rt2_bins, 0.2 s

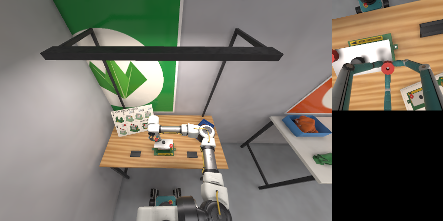R 532 78 161, 0 -1 -100, 68 74 0, 27, tips 0 -20 199, 18 11 199, -17 10 199. Base. Camera 59 -7 1119, 66 -1 -76, -2 -100 0

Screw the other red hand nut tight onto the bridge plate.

0 128 128 128 128 129 39 237 128 128 128 128 128 128 128 128 128 128 128 128
